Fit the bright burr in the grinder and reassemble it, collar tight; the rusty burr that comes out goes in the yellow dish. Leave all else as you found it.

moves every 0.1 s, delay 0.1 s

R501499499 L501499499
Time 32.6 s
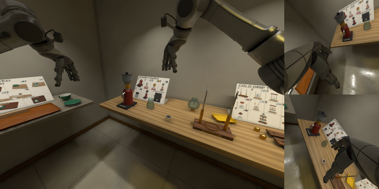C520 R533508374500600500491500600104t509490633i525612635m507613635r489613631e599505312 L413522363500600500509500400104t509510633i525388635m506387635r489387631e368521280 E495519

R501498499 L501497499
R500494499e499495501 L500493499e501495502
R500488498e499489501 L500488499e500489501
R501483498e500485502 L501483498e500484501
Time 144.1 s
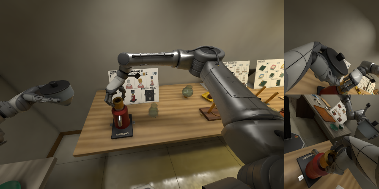C540 R465597352502600500416501445052t513516634i526584635m507584635r489545562e567534346 L405568338592515537537500407098t509506633i525391635m507393635r489393632e347560211 E487539

R502499499501538501500t500518497r500502499e507455486 Lt496456500
R502499499501535501500t500522496i499488498m500489497 Lt496456500i499520503
R502500498500534501500t501525495i498487498m500488497e505488495 Lt496456500
R502500498500533501500t501527495i498486498m500487497 Lt496456500
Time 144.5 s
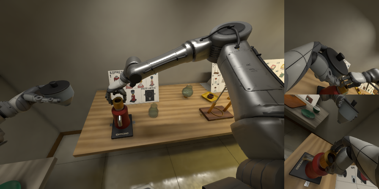C540 R465597353501600500400501502052t513515634i526584635m507584635r489547560e572516341 L405568338592515537537500407098t509506633i525391635m507393635r489393632e347560211 E487539

R502499498501537501500t501528495 Lt496456500
R502499498501544500500t501528495 Lt496456500
R501500498501550500500t501527495 Lt496456500
R500500498501552500500t500525495 Lt496456500
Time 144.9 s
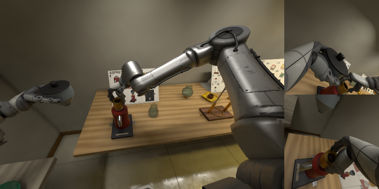C540 R466597352501600499417501555052t513516634i526584636m507584635r489547560e573521342 L405568338592515537537500407098t509506633i526391635m507393635r489393632e347560211 E487539

R500499498501552500500t500524495i498487498e454496503 Lt496456500
R500499498501552500500t500524495m500488497 Lt496456500
R500499499501552499500t500524495i499487498e445492497 Lt496456500
R500499499500552499500t500525495 Lt497456500
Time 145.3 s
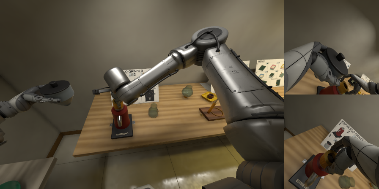C540 R466597352499600499480500598052t513515634i526584635m507584635r489547560e556521344 L405568338592515537537500407098t509506633i526391635m507393635r489393632e347560211 E487539

R500499499500553499500t500526495e448498493 Lt497456500
R500499499500552498500t500526495e448489487 Lt497456500
R499499498501542498500t500515498i499493499m500493499e456480483 Lt497456500
R499499499501522499500t500501500i500499500m500499500 Lt497456500
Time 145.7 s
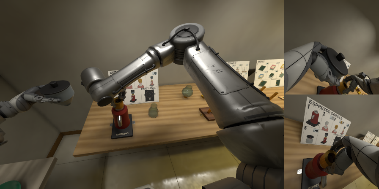C540 R466597352499600499555501584052t513515634i526583635m507583635r489547560e536518341 L405568339592515537537500407098t509506633i526391635m507393635r489393632e347560211 E487539

Rt500499500i500501500m500501500 Lt497456500
Rt500499500 Lt497456500
Rt500499500 Lt497456500
Rt500499500i500501500m500501500 Lt497456500
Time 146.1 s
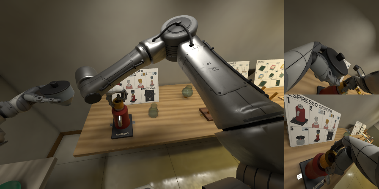C540 R466597352500600500570500572056t512513634i526585635m507586635r489547560e530515338 L405569339592515537537500407098t509506633i526391635m507393635r489393632e347561211 E487539

Rt499496500i500504500m500504500 Lt497455500
Ri500506500m500505500r500498505 Lt497455500
R502499499t500498500r500497507 Lt497456500
Rt500501500i499502500r500497507 Lt497456500
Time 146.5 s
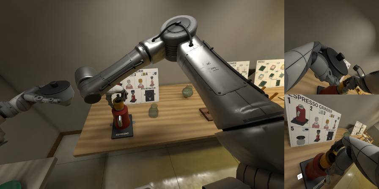C540 R465597352500600500570500572063t512510634i526589636m507589635r489546561e530515338 L405569338592515537537500407098t509506633i526391635m507393635r489393632e348561211 E487539

R502499499500490500500t500498500i499502500m500503500r500499506 Lt497456500
R501499499500470500500t500497500i500503500m500504500e519496503 Lt497455500
R502499499500455500500i500503500r500500503 Lt497455500
R502499499500449501500 Lt497456500
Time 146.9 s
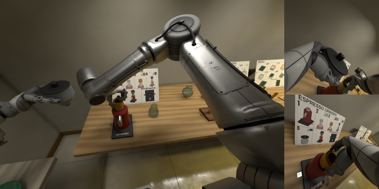C540 R466597352501600500553500585068t512509634i525593636m507593635r489544570e534514338 L405569338592515537537500407098t509506633i526391635m507393635r489393632e348560211 E487539

R502499499499448501500e549505509 Lt497456500
R502499499499448501500 Lt497456500
R501499498500448501500e550509504 Lt497455500
R502500499500448501500 Lt497455500
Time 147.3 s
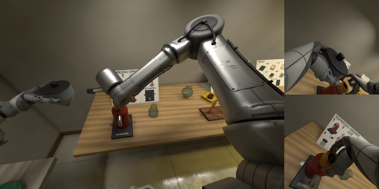C540 R465597352501600500480501598071t512507634i525595635m507595635r489543571e553515342 L405568338592515537537500407098t509506633i526391635m507393635r489393632e347560211 E487539

R502499499499448502500 Lt497456500
R502499499499448502500e532500496 Lt497456500
R502499500499453501500 Lt497455500
R501498500499463501500e498475490 Lt497455500r501504500
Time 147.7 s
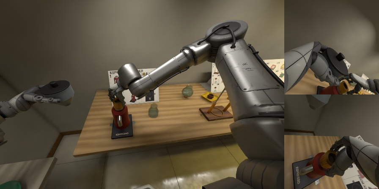C540 R465598352502600500416501555071t512507634i525595635m507595635r489543571e570517341 L405568338592515537537500407098t509506633i526391635m507393635r489393632e347560211 E487539

R500498499499471502500 Lt497455500
R500498500499474501500e486480493 Lt497456500r501505500
R501498501500472501500e498515507 Lt497456500r501506501
R501498500500468500500e511553520 Lt497456500
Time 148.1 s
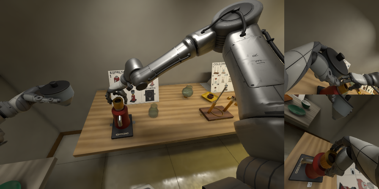C540 R466597352501600500400501509071t512507634i525595635m507595635r489543571e568507337 L405568338592515537537500407098t509506633i526391635m507393635r489393632e347560211 E487539

R503500499499465500500e507565522 Lt497455500
R503499499499460500500 Lt497455500
R501499498499453500500 Lt497455500
R500499498499449499500e458537511 Lt497456500
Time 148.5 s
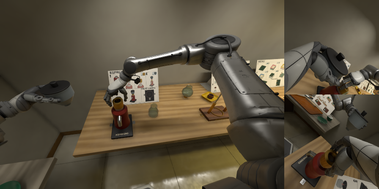C540 R465597352500600501409500458071t511507634i525595635m507595635r489543571e570529344 L405568338592515537537500407098t509506633i526391635m507393635r489393632e347560211 E487539

R500499499500448499500t500501500 Lt497456500
R501499499500448499500t501504500i500497500m500496500e445515502 Lt497456500
R502500499500448499500t501505500i500495500m500495500 Lt497455500
R501499499500461498500m500495500 Lt497455500
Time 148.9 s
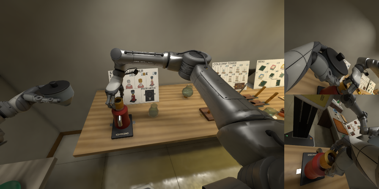C540 R465597352499600500464500407069t512508634i525594635m507594635r489543571e553540347 L405568338592515537537500407098t509506633i526391635m507393635r489393632e348560211 E487539

R501500499500483498500t500504500i500498500 Lt497456500
R502499499501496498500t501515499i500493500m500493499r500500498 Lt497456500
Rt500502500i500499500m500498500r499500500 Lt497456500
Rt500499500i500499500r500500501 Lt497455500
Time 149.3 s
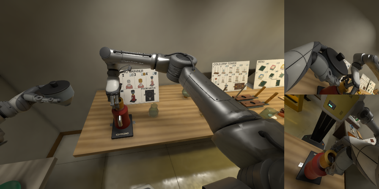C540 R466597352499600499499499400057t513515634i525588636m507588635r489543571e543542347 L405568338592515537537500407098t509506633i526391635m507393635r489393632e348560211 E487539

Rt500507500i500496500m500496500r500500501 Lt497455500
Rt502522497i499488499m499489498r500500497 Lt497456500
R502500499t503536491i499482497m499483495 Lt497456500
Rt503538490i498482497m499483495r500500497 Lt497456500
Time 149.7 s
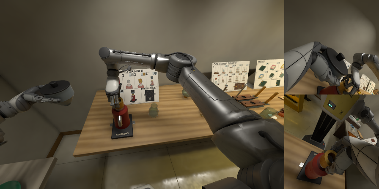C540 R465597352500600500499500400054t513516634i526585636m507585635r489544570e542542347 L405568338592515537537500407098t509506633i526391635m507393635r489393632e348560211 E487539

R502499499500514500500t504539489i498480496m500481495r500500497e511498501 Lt497455500
R502499499500535500500t503537490i498481497m500482496r500500497 Lt497455500
R503500499500548500500t503534491i498483497m500484496r500501497e545491502 Lt497456500
R503500499500551501500t502530493i498485498m500486497r500501497 Lt497456500
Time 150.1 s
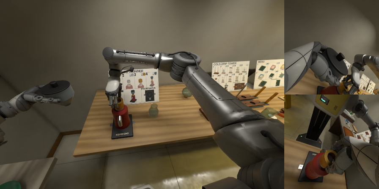C540 R466597352501600500475500403052t513517634i526585635m507585635r489544566e549541347 L405568338592515537537500407098t509506633i526391635m507393635r489393632e348560211 E487539

R502500499501552501500t501525495i499488498m500488497r500501497 Lt497456500
R502500499501552501500t501522496i499489499m500490498r500501497e539471492 Lt497456500
R502500499500548501500t501519497i499491499m500491498 Lt497456500
R502500499500542501500t501518497m500492499r500501498 Lt497456500
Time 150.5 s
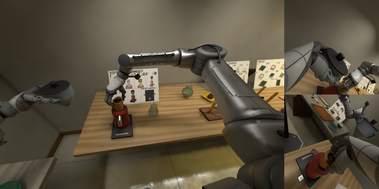C540 R465597352501600501414502448052t513516634i526585635m507585635r489545562e567531346 L405568338592515537537500407098t509506633i526391635m507393635r489393632e347560211 E487539

R502500499501537501500t501519497r500501499e504457486 Lt497455500
R502500499501535501500t501523496i499489499m500490498e499464487 Lt497456500
R502500497500533501500t502527494i498487498m500488497e506496497 Lt497456500
R501500497500532500500t502527494e511525507 Lt497456500
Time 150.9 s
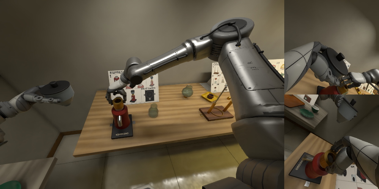C540 R465597353501600500400501504053t513516634i526585636m507585635r489546560e572514340 L405568338592515537537500407098t509506633i526391635m507393635r489393632e347560211 E487539

R501500498501537500500t502527494 Lt497456500
R501500498501545500500t502527494 Lt497456500
R500500498501550501500t501526495 Lt497456500
R500500498501552500500t501526495 Lt497456500
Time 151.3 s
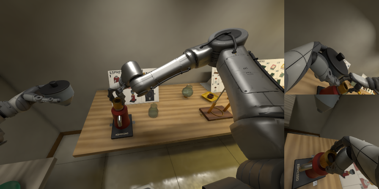C540 R465597352501600499418501557052t513517634i526585635m507585635r489546560e573523343 L405568338592515537537500407098t509506633i526391635m507393635r489393632e347560211 E487539

R500500499501552500500t501526495e454497504 Lt497456500
R499500499501552499500t501526495 Lt497456500
R499499499500552499500t501526495i499488498e444488496 Lt497456500
R500499499501552499500t501526495e444486492 Lt497456500
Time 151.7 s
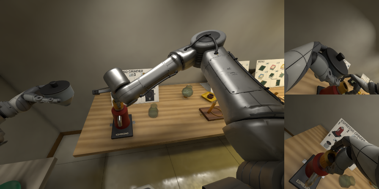C540 R466597352499600499482501598052t513516634i525584635m507584635r489546560e556523345 L405568338592515537537500407098t509506633i526391635m507393635r489393632e347560211 E487539

R500499499501552498500t501527495 Lt497456500
R500500499500552498500t501528494i499488498e448488486 Lt497456500
R500499499501540499500t500514498i499494499m500494499e458479482 Lt497456500
R500499499501520499500t500499500i500500501m500500501 Lt497456500
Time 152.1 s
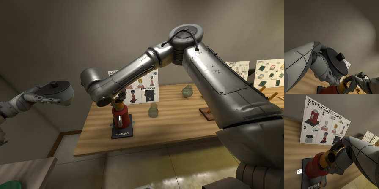C540 R466598352500600499556501583052t513516634i526584635m507584635r489546560e535518340 L405569339592515537537500407098t509506633i526391635m507393635r489393632e347561211 E487539

R500499500i500501500m500501500 Lt497456500
Rt500499500 Lt497456500
Rt500499500 Lt497456500
Ri500501500m500501500 Lt497456500
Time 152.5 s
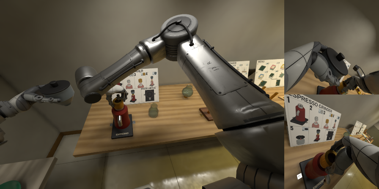C540 R466597352500600500570500572056t513514634i526586635m507586635r489546560e530514338 L405568339592515537537500407098t509506633i526391635m507393635r489393632e347560211 E487539

Rt499496500i500505500m500505500 Lt498456500
Ri500506500m500506500r500498505 Lt498456500
Rt500498500i500503500m500504500r500499506 Lt498456500
Rm499500500r500499506 Lt498456500
